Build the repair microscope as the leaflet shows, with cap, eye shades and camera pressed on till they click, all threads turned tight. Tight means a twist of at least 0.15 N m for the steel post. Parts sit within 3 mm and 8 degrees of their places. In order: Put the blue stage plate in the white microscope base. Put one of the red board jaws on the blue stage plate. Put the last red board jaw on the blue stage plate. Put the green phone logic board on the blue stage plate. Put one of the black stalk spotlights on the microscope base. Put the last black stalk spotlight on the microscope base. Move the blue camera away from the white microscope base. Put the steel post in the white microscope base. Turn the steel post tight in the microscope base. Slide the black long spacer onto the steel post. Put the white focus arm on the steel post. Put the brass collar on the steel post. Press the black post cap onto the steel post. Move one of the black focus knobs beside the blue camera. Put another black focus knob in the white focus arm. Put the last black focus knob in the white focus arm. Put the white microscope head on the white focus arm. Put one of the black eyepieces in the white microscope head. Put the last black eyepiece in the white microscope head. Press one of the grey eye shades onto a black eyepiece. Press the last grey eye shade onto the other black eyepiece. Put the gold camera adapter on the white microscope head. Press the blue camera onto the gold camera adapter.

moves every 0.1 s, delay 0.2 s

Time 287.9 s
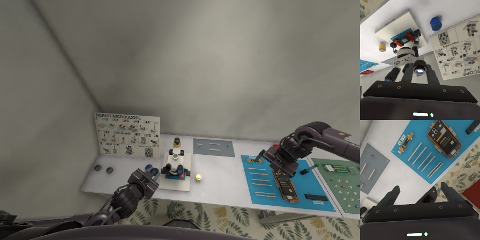C548 R607655317501600501567500426109e631551256 L475649309523563574416474548033e385591247 E505548

L521485494510499500500e528531484
L513496500506499500500e517518487
L506503504503500500500e508507494
L501505505
L499504504
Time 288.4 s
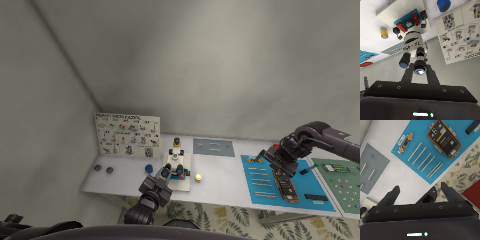C547 R607655318501600501567500426109e630551257 L485643308522551583416467543033e397605241 E505548

L499503503
L499502501
hold
hold
hold
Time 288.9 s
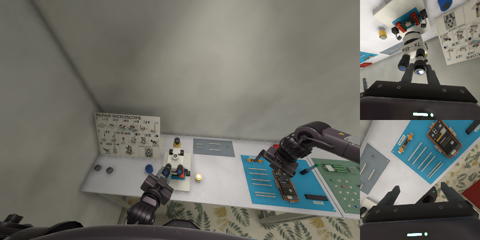C547 R607655317501600501567500426109e630551256 L486645309522551583416467543033e397605241 E505548

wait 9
L498500499
hold
hold
hold
L499500499503500499500
L499501498509500499500
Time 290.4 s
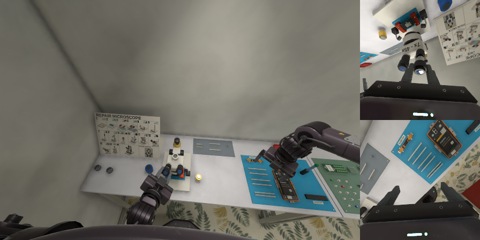C548 R607655317501600501567500426109e630551256 L485645310522551583416467543033e396605242 E505548

L499501498512500499500
L500501500510500498500
L500502501508500499500
L499503502
hold
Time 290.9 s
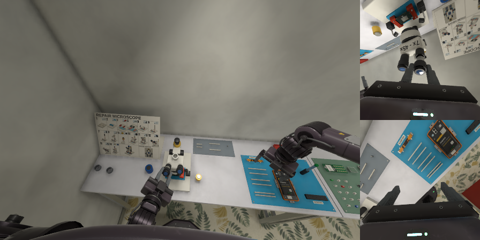C547 R607655317501600501567500426109e630551256 L486646310523536590415461537033e398607240 E505548

L499501500
hold
L499503498
L498503497
L498503496
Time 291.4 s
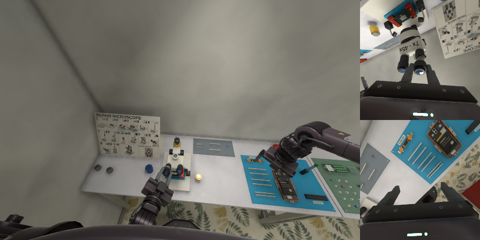C547 R607655318501600501567500426109e630551257 L486647310523535591415461536033e398607240 E505548

L499503496
L499503496497500500500
L499503497494500500500
L499502499492500501500
L499501500492501501500
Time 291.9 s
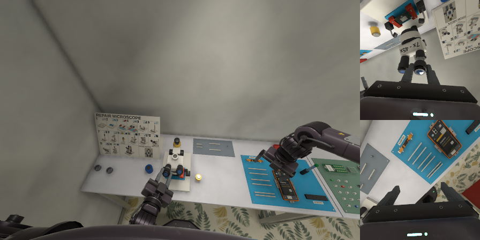C547 R607655317501600501567500426109e630551256 L485648310523537590415462537033e398607240 E505548

L499500501492501501500
L499500502493500501500
L499500502493500501500
L499500502
L499501503498500500500
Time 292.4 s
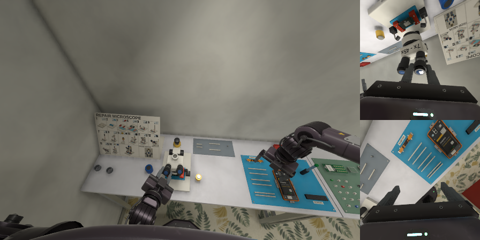C548 R607655317501600501567500426109e630551256 L486648311522549584416466542033e397606242 E505548

L499502504
L499503504
L499503503
L500503503
L500503503
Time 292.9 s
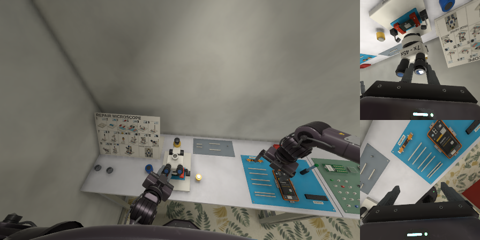C547 R607655317501600501567500426109e630551256 L486650313522551583416467543033e397605243 E505548

L499503503
hold
hold
hold
R499497500 L499500500
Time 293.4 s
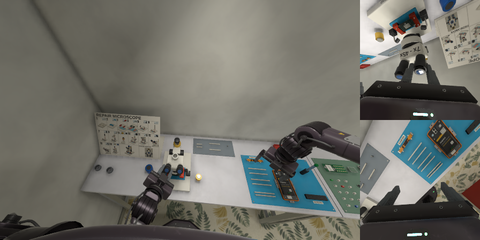C547 R607655318501600501567500426109e630551257 L486651315522551583416467543033e397606244 E505548

hold
hold
hold
L499500500500500500525
hold
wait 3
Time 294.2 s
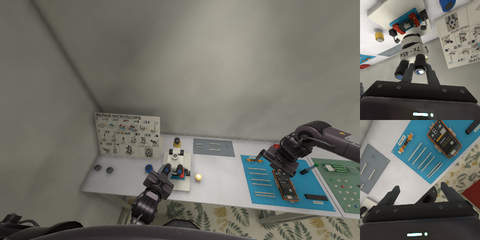C547 R607655318501600501567500426109e630551257 L486651315522551583416467543035e397606244 E505548

hold
L499499498
L499497495
L498493492
L498487487
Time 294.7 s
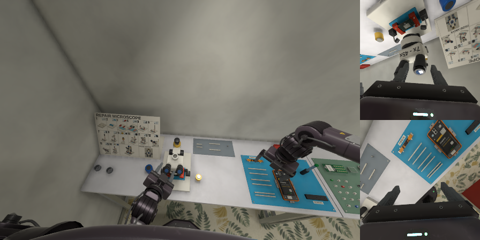C548 R607655317501600501567500426109e630551256 L486650314522551583416467543058e397606243 E505548

L498481483
L497484486
L495493492
L482505497496499499500
L463515500491498498500
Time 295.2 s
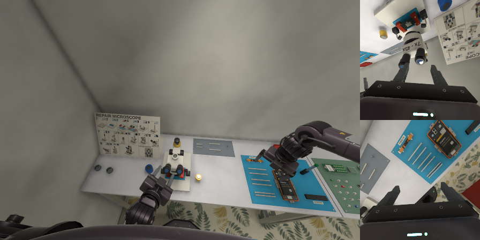C547 R607655318501600501567500426109e630551256 L485644308522551583416467543058e396605240 E505548

L450522504488497498500
R498498499 L445526507486497498500
L445527510486496499500
L445527511486496499500
L446526512486496499500
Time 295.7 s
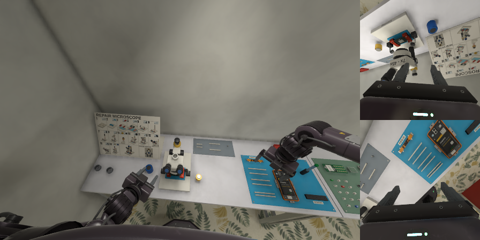C548 R607655317502600501567499426109e631551256 L460656311520567571413479544058e378577245 E505548

L445526513486495500500
L446526514486495500500
L446527515486495499500
L447527515487495499500
L448526515489496500500
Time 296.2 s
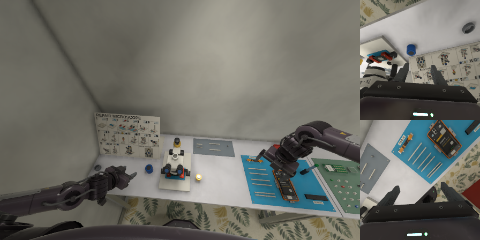C548 R607655317501600501567500426109e631551256 L430670318516583554409491540058e373560248 E505548

L448526515490496501500
L449526515490496501500
L451525515491497501500
L455524514493498501500
L464522511495498501500e508520512
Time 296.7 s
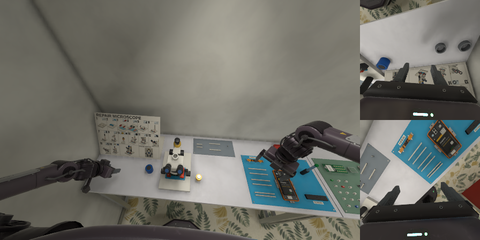C548 R607655317502600501567500426109e631551256 L401685327512592538406499534058e375566251 E505548

L473519507497498501500
L484515504498499500500
L494511500
L499506499500500501500
L501502498
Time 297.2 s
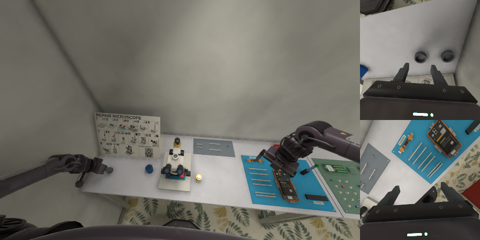C548 R607654317502600501567499426109e631551255 L388695330512594532405501532058e378575255 E505548

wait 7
L501499499
hold
hold
L501503499
L501508499
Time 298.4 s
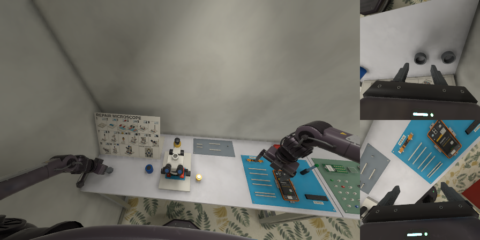C548 R607654317502600501567499426109e631551256 L389696330511594532405500532058e378575256 E505548

L501514499
L500517500
L500514500
L500509499
L500505499
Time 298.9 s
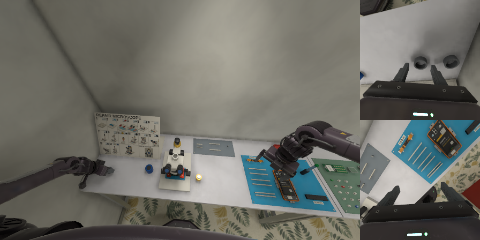C548 R607654317502600501567500426109e631551256 L389702331511594532405500532058e381581257 E505548

hold
L501499499
hold
L500499499500500500460
L500499499500500500460
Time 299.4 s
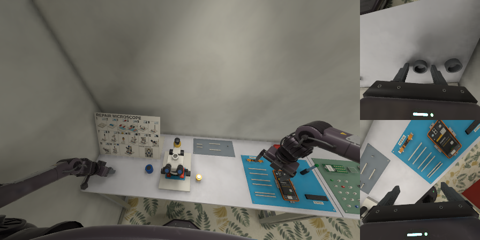C548 R607654317502600501567500426109e631551256 L389704331511594532405500532058e382582258 E505548

L500499499500500500460
hold
L500499499501500500460
L500499499501500500463
L500498498500500500500
L500493499
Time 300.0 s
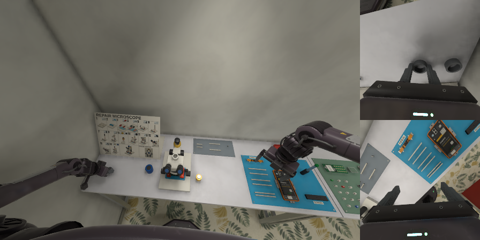C548 R607654317502600501567500426109e631551256 L389704331511594533405500532036e382582257 E505548

L502486499
L511481495501501500500
L522479490503503500500
L534477484505504500500
L543475480506505499500
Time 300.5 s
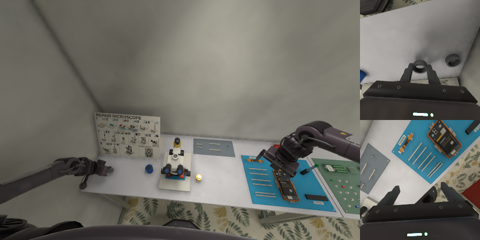C548 R607654317502600501567499426109e631551255 L396696328511593535406499534036e378576254 E505548

L547473478507505499500
L548473478507506500500
L549473478507506500500
L548472479508506500500
L548472479509506500500
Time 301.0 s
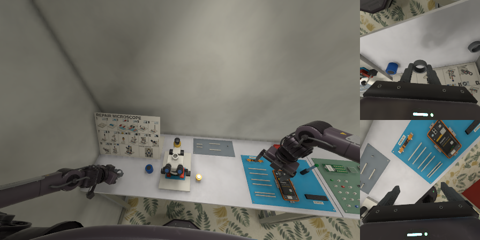C548 R607654317501600501567500426109e631551256 L419682318515589544410494542036e374564249 E505548

L548472479509507500500
L548472479509507501500
L548472480510507501500
L549472481510507501500
L549472483511507501500
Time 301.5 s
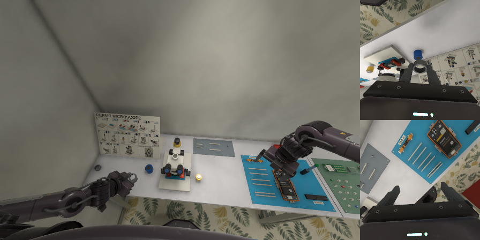C548 R607655317501600501567500426109e631551256 L446667308520580556416484552036e373564247 E505548

L551472486512507502500e513542495
L551472488512507503500
L552472492513507503500
L551474495513506503500
L549477499512505503500
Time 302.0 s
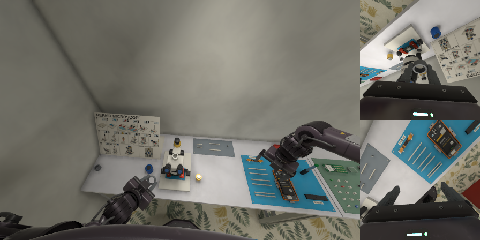C547 R607655317501600501567500426109e631551256 L474652302525568569424470558036e383588243 E505548

L547480503511505503500
L540483505509505503500
L531488506507504502500
L519497507505502501500
L508504507e509506508
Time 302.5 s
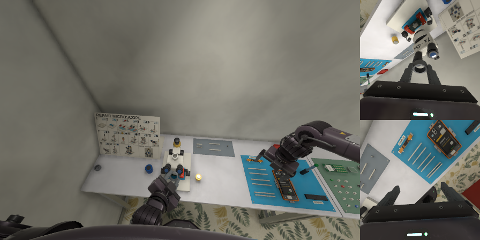C547 R607655318501600501567500426109e630551256 L499642305528556578432455557036e405612239 E505548

L502505506
L499505505
L499504503
L499503501
L499501500
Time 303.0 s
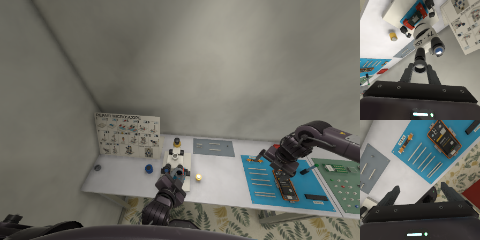C548 R607655317501600501567500426109e630551256 L500645308528555579432454557036e407613241 E505548

hold
hold
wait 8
L498500499
hold
hold
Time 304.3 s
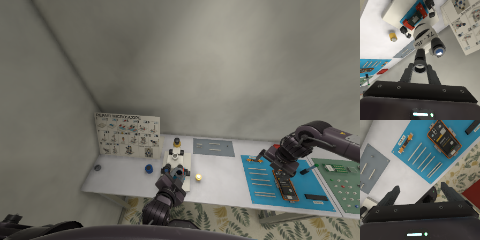C547 R607655317501600501567500426109e630551256 L500645308528555579432454557036e407613242 E505548

hold
L499500499503500500500
L499501498508500500500
L499501497510500500500
L499502498510500500500
L499503499508500499500
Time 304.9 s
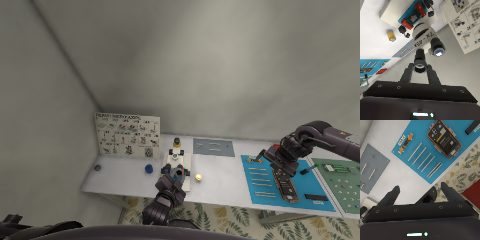C548 R607655317501600501567500426109e630551256 L500645308528549582432449553036e407613241 E505548

L499503500505500499500
L499503501
L499501501501500500500
L498500501
L499499501
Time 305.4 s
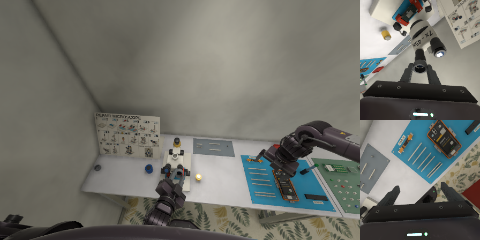C547 R607655317501600501567500426109e630551256 L500647308528540587432445548036e407613240 E505548

L499498502
L499497503
L499496503
L499497503499500500500
L499497503497500500500
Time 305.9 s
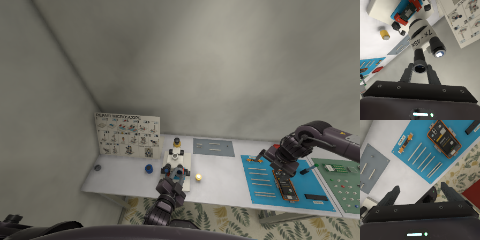C547 R607655317501600501567500426109e630551256 L500646310528540587432444548036e407613241 E505548

L499499502495500500500
L499501501493500500500
L498502501493500501500
L498502501493500501500
L498502500494499500500
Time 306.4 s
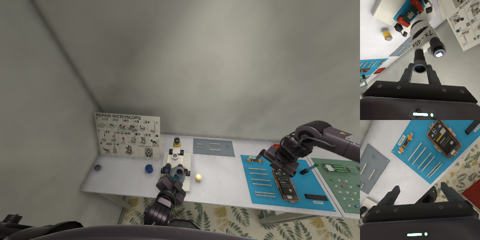C547 R607655318501600501567500426109e630551256 L500647310528549582432449553036e407613242 E505548

L498502500497499500500
L499503500
hold
hold
hold
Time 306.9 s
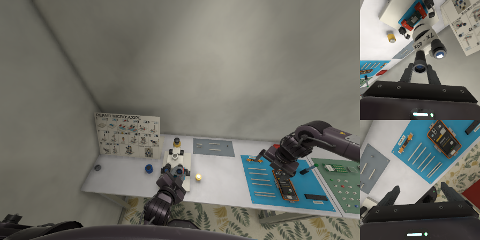C547 R607655318501600501567500426109e630551257 L500647311528554579432453556036e407613243 E505548

L498504503
L498507505
L498509506499500501500
L498511508
L498512509
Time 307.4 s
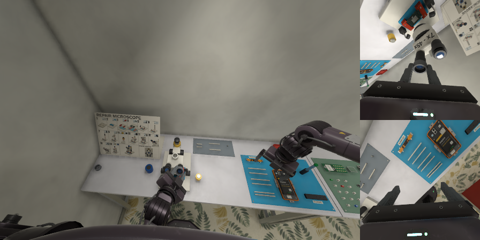C547 R607655318501600501567500426109e630551258 L501648312529554579432453556036e407613245 E505548

L498512509
L497513509
L497512509e500499507
L497510508
L497508506
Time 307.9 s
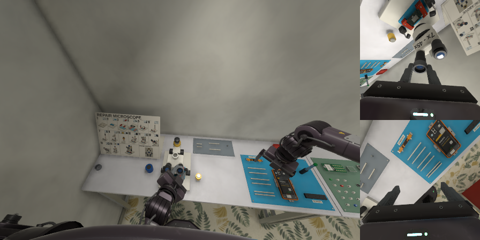C547 R607655319501600501567500426109e630551259 L501648313529553579432453556036e406613246 E505548

L497506504
L497505503
L497505502
L497505502499499501500
hold
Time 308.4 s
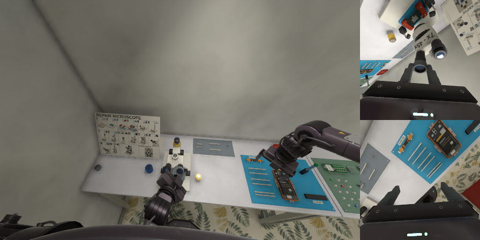C547 R607655318501600501567500426109e630551258 L501648311529554579432453557036e406613245 E505548

hold
R499497500 L499500500500500500500
hold
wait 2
R499497498 L499499499
hold
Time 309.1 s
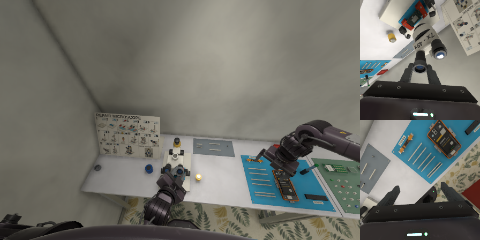C547 R607654318501600501567500426109e630551256 L501647310529554579433453557036e406613244 E505548

hold
hold
L499500498500500500522
hold
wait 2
L499499499
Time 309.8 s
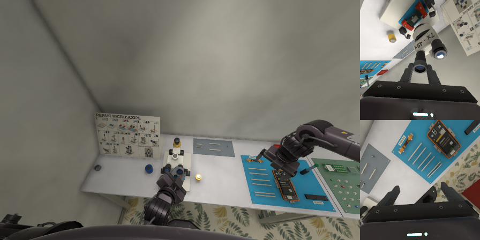C548 R607654317501600501567500426109e630551256 L501648310529554579433453557040e407613243 E505548

hold
L499499499
L497498497
L496495493499499501500
L496489488
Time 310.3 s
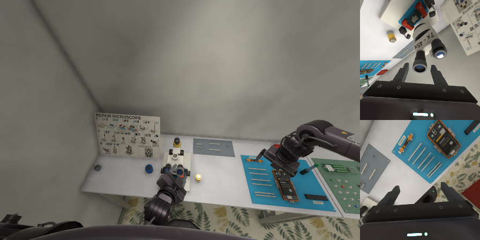C548 R607654317501600501567500426109e630551256 L500647310529554579433453557058e406613243 E505548

R499499499 L497486486
L494489489500501502500
L486497496500502506500
L468507504500504514500
L451515510500507521500
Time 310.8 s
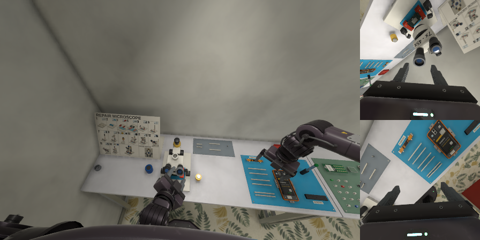C547 R607654318501600501567500426109e630551256 L495643305525558578438448559058e405612240 E505548

L443519512499509524500
L440520513498509525500e461460517
L440520514497509524500
L441520514496510523500
L442521514496510522500
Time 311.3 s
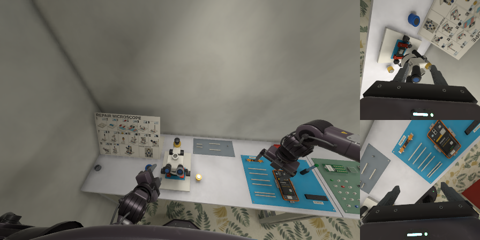C548 R607653317501600501567500426109e631551256 L468652311511568573472432568058e386593246 E505548

L443521514495510521500
L442521514494510520500
L442521513494510519500
L443522513494510518500
L444523513493511518500
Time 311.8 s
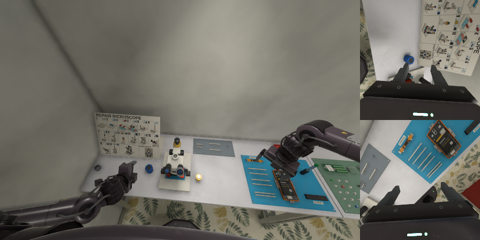C548 R607654317501600501567500426109e631551256 L436664319495576564513437576058e375570249 E505548

L443522514492511518500
L443522513491511517500
L443522513491511517500
L444523512491511517500
L444522513490512516500
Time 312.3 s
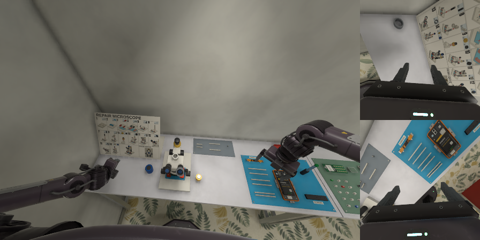C548 R607653317501600501567500426109e631551255 L404677326481582554548459578058e374565250 E505548

L445522512489512515500
L448520510489511515500
L454519508490510513500
L464517506492508510500
L475515504495506507500
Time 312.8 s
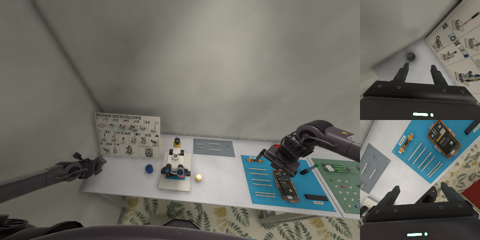C548 R607653317502600501567499426109e631551255 L374689332468585543571491570058e377572254 E505548

L488512501498503504500
L496509499
hold
hold
L501499499
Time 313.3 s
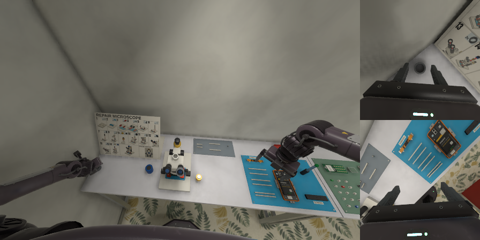C548 R607653317502600501567500426109e631551255 L367695333465585540575500566058e379578256 E505548

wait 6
L501499500
hold
hold
hold
L501502499
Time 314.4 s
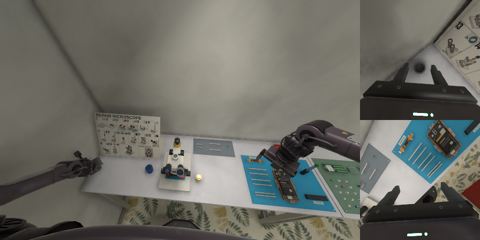C548 R607653317502600501567499426109e631551255 L368695334465585540575500566058e379578256 E505548

L501507499
L501514499
L501517499
L501514500e508511508
L500510499
L500504499500500500500
